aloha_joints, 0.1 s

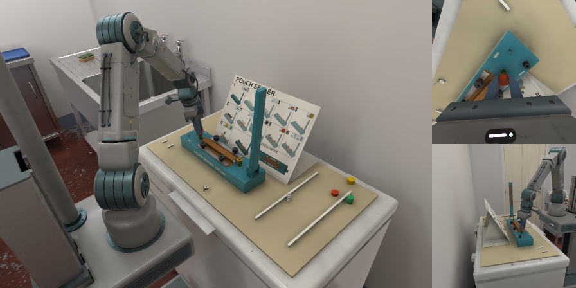R joints -51 31 -17 108 -2 41 82, 474 264 109, 12 -12 -98, 71 71 0, 22. Torso joints 551. Base. Camera -73 -601 764, 48 66 -58, 78 -62 -6
[-0.882, 0.537, -0.301, 1.885, -0.029, 0.713, 1.432, 0.20, 0.551, 0.000, 0.000, 0.000]

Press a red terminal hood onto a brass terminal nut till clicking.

[-0.881, 0.546, -0.299, 1.889, -0.027, 0.700, 1.433, 0.10, 0.551, 0.000, 0.000, 0.000]
